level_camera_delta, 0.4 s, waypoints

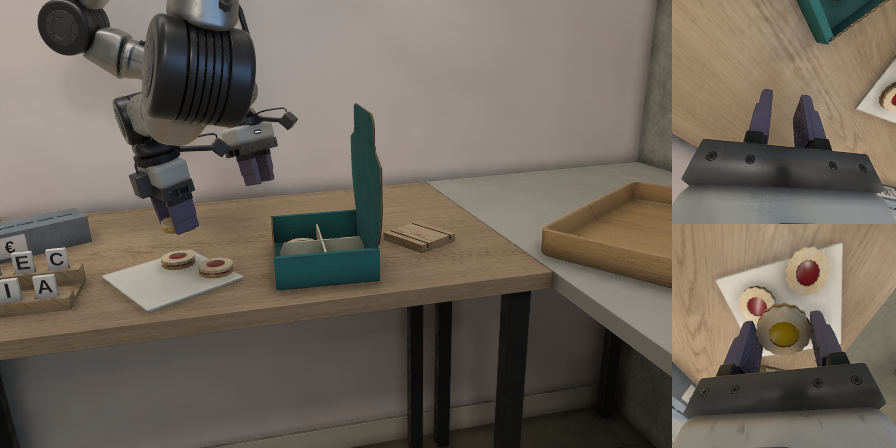R -272 279 893, 13 99 11, 61 0 -79, 55. L -165 267 1111, 18 97 -14, -61 0 -79, 26. Base. Camera 1181, -1 32 95, 100 4 0

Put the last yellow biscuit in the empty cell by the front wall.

R668510491500546500499 L500500500 B500500500
